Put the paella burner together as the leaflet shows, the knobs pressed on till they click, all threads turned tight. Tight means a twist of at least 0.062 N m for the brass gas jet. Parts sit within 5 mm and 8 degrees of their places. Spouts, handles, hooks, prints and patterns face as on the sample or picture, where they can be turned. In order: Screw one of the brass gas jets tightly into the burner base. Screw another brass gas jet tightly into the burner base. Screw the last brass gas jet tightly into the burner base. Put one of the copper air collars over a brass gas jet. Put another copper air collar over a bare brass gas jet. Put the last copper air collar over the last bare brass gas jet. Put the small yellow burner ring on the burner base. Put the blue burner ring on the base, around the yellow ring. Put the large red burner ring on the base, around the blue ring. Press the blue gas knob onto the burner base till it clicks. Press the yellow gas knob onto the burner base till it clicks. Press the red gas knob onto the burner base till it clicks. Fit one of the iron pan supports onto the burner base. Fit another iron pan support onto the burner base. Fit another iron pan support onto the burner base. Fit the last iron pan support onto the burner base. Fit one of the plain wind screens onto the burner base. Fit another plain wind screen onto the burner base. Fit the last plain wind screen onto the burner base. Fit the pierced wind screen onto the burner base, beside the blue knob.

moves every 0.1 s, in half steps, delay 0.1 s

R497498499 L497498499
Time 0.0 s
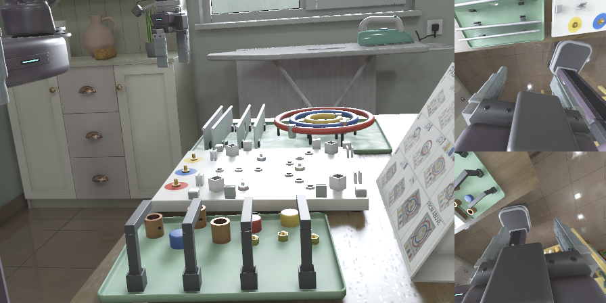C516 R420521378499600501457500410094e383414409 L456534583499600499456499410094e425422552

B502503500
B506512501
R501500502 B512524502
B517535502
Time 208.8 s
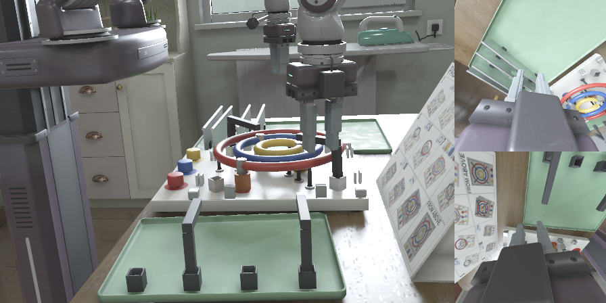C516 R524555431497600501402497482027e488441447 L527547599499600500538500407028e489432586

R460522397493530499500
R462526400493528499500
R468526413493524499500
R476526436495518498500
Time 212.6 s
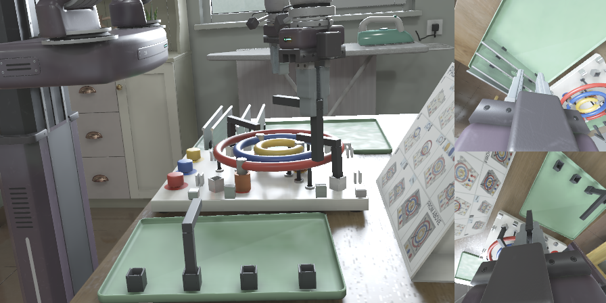C516 R526541449499600496424497435013e484429461 L527547599499600500538500407028e489432586

R526484606504446503500
R527484608504444503500
R527484608503444501500
R527484608503444501500
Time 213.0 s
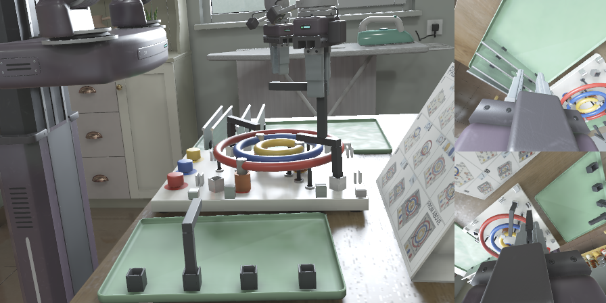C516 R532538472499600497457497410013e485429473 L527547599499600500538500407028e489432586

R526484606503444501500
R527484605503446501500
R527484605503446501500
R527484608503444501500
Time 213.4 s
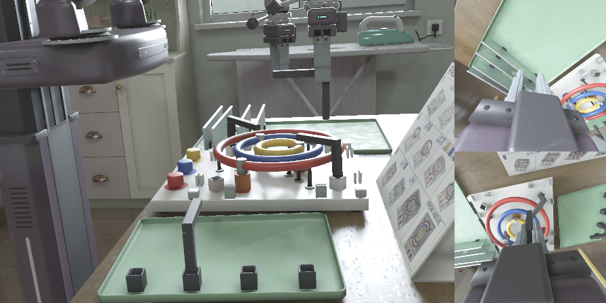C516 R538535495499600497496497400013e487432485 L527547599499600500538500407028e489432586

R527484608504444500500
R526486606504444498500
R527496603502444499500
R525512600502446499500
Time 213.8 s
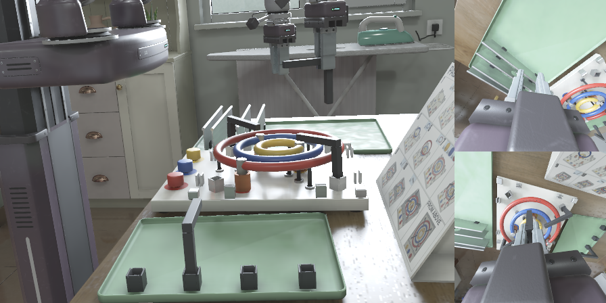C516 R544534518499600498538499407013e490438497 L527547600499600500538500407028e489432586

R521542584502456499500
R514570562502466499500
R507586535502480499500
R502588512
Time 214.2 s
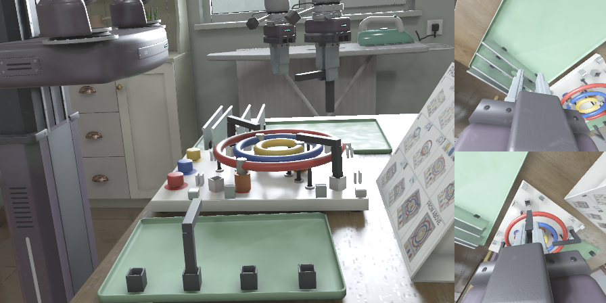C516 R547548532499600499560500420013e495453506 L527547600499600500538500407028e489432586

R498568501
R496544497
R497520499
R497504499
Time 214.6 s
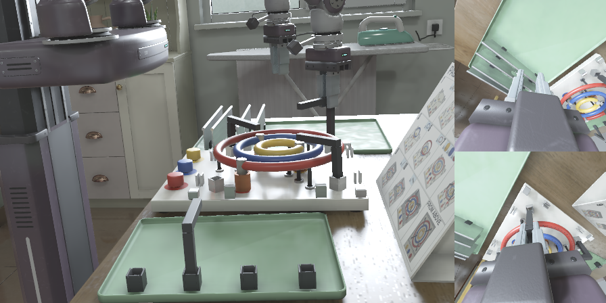C516 R547559532500600499560500420013e497461507 L527547599499600500538500407028e489432586

hold
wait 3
R497496495
hold
hold
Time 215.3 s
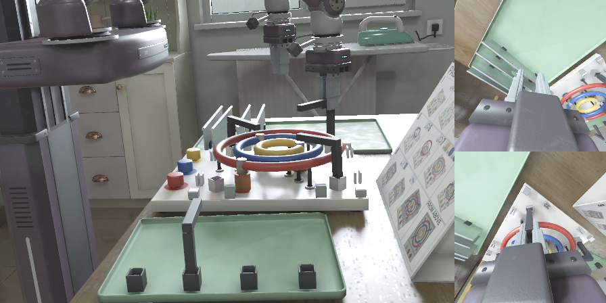C516 R547559532500600499560500420013e497461507 L527547600499600500538500407028e489432586

hold
R497500499501500502500
R497506499
R499516498
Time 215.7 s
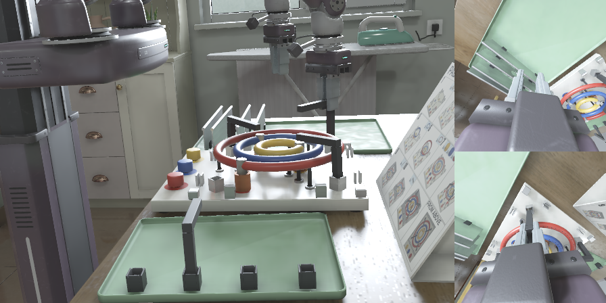C516 R547560532499600500560500420013e497462507 L527547600499600500538500407028e489432586

R499522498
R497522499
R497518499
R496514497
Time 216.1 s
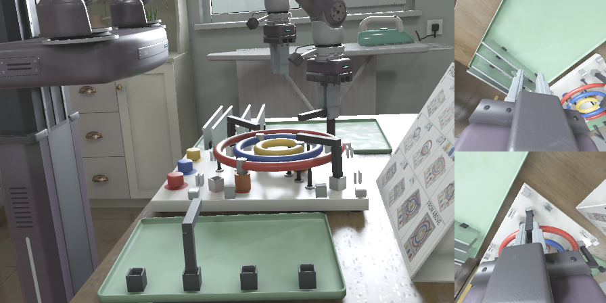C516 R547566532499600500560500420013e498466507 L527547600499600500538500407028e489432586

R496510497
R497504499
hold
hold
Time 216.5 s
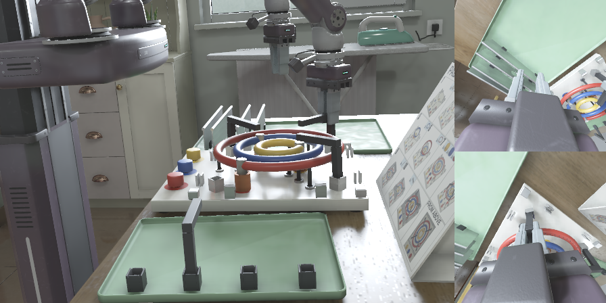C516 R547568532499600500560500420013e498468508 L527547599499600500538500407028e489432586

R496498497500500500519
hold
hold
hold
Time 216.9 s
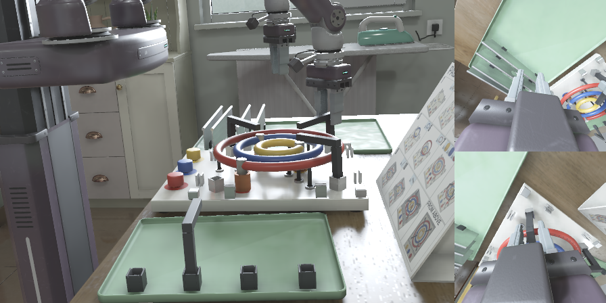C516 R547568532499600500560500420032e498468508 L527547600499600500538500407028e489432586

R499496498
R499482498
R495464496500498500500
R488442486500496500500
R481426472502494499500
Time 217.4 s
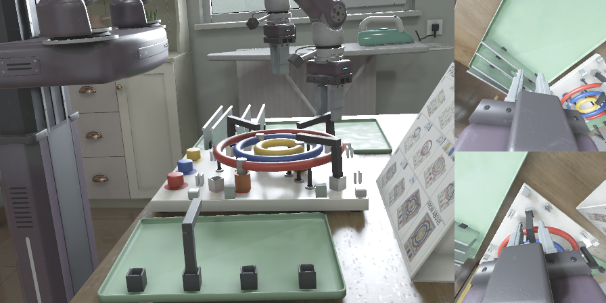C516 R547562531499600500561500421032e497461506 L527547600499600500538500407028e489432586

R468434447500490500500
R456454424500486500500
R448476412500484500500
R443494408498484501500
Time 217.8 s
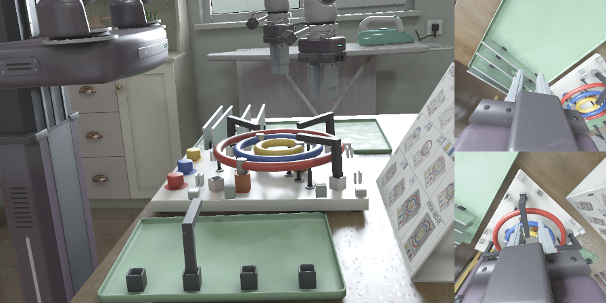C516 R540550519500600501567500426032e492444498 L527547600499600500538500407028e489432586

R443504408498482501500
R442506406498482501495
R441508404498482501500
R441508404498482501500
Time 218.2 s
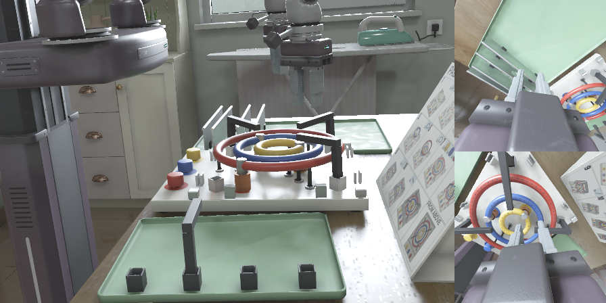C516 R528551499500600501576500436027e488436487 L527547600499600500538500407028e490432586

R444508405498482501500
R444508405498482501500
R442510406498482501500
R442510406498482501500
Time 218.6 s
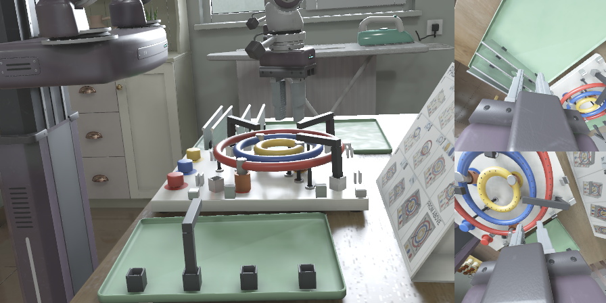C516 R516553479500600501585500447027e485433475 L527547599499600500538500407028e490432586

R442508406498482501500
R442508406497480499500
R442510406497480499500
R442508406498482501500
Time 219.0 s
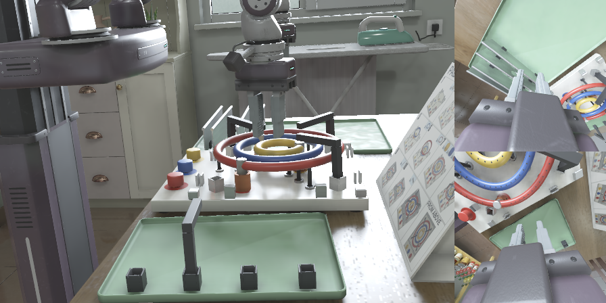C516 R504555459501600501591500459027e481432461 L527547599499600500538500407028e490432586

R442508406498482501500
R442508406498482501500
R442508406496482502500
R441510404496482502500
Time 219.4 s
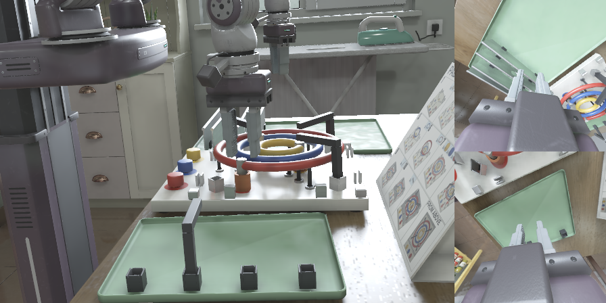C516 R493557439500600501596500472027e475433445 L527547599499600500538500407028e490432586

R442510406498482501500
R442510406498482501500
R445512411498484501500
R451516422498486501500
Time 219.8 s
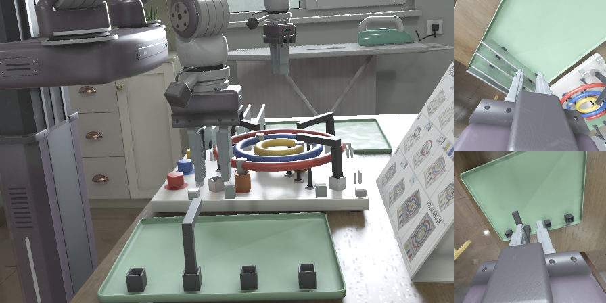C516 R481560420500600501599500485027e467436431 L527547599499600500538500407028e490432586

R464520444498488501500
R475520465
R487512484498498501500
hold
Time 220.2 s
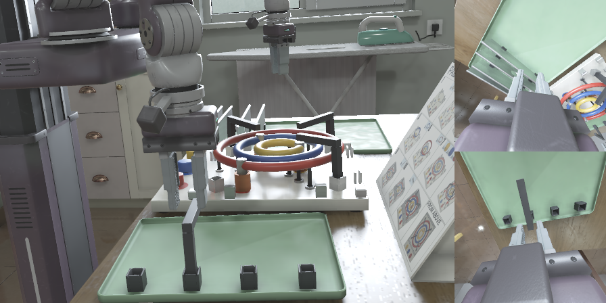C516 R475564409500600501600500492027e463440424 L527547599499600500538500407028e490432586

hold
hold
hold
hold
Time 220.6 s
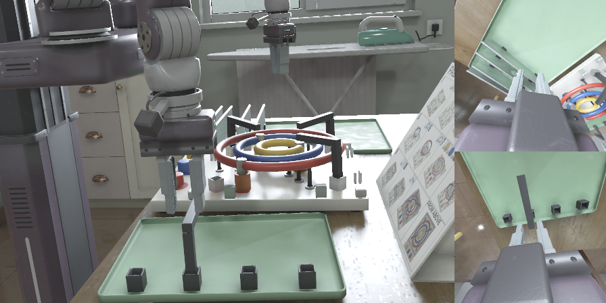C516 R474564409500600501600501492027e463440424 L527547599499600500538500407028e490432586

R499500503
hold
hold
hold
R498508501500498500500
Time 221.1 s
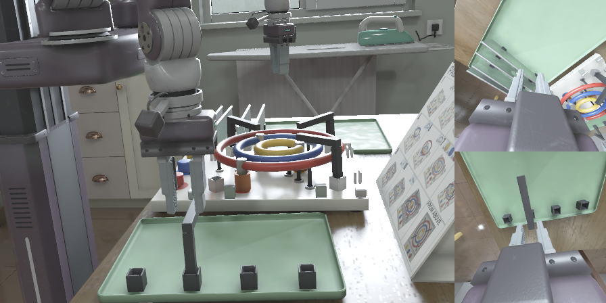C516 R475564409499600501600501492027e463440424 L527547599499600500538500407028e490432586

R501520502
R501528502
R498532501
R498530501
